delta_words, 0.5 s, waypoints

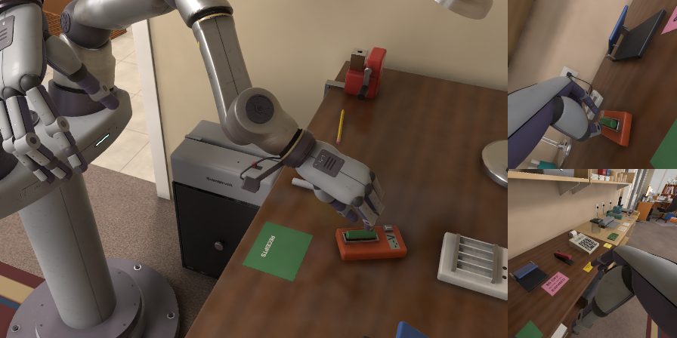R -185 330 468, 51 86 -5, -13 2 -99, 106, tips 16 -12 136, 28 115 137, 5 116 138, -18 116 134. L 184 581 578, 49 86 13, -70 30 65, 1, tips 17 -34 137, 24 -68 138, 5 -36 98, -11 -31 88. Camera 652, 1 64 77, 100 -1 0

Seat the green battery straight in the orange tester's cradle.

R right 0 L right 3 down 1 away 4 tipnear 18 ccw 23 tipleft 15 close 1t500500500i500500500m500500499r500500499
